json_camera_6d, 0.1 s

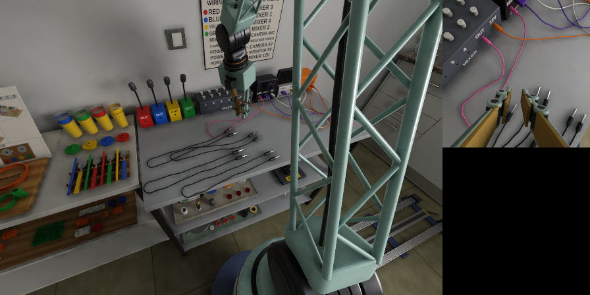R 95 -168 834, 17 56 81, 78 43 -46, 24. Base. Head -22 47. Camera 607, 0 -68 -74
{"arm": {"position": [0.095, -0.168, 0.834], "rotation": [0.607, -0.707, 0.363, 0.776, 0.428, -0.463], "gripper": 0.024}, "base": [0.000, 0.000, 0.000], "head": [-0.382, 0.828]}

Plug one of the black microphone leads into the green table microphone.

{"arm": {"position": [0.095, -0.168, 0.834], "rotation": [0.607, -0.707, 0.363, 0.775, 0.428, -0.465], "gripper": 0.024}, "base": [0.001, 0.044, 0.000], "head": [-0.382, 0.828]}
